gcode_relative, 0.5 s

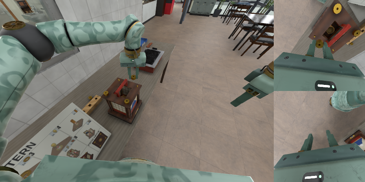R 353 -367 1131, 1 -1 -100, -50 86 -1, 46. L 495 55 1097, -2 0 -100, -11 99 1, 24. Base. Camera 127 6 1417, 64 5 -77, 8 -100 0

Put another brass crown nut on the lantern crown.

T2 G91 G1 X4.5 Y-18.8 Z-29.6 A0.3 B0.0 C3.2 S18.0
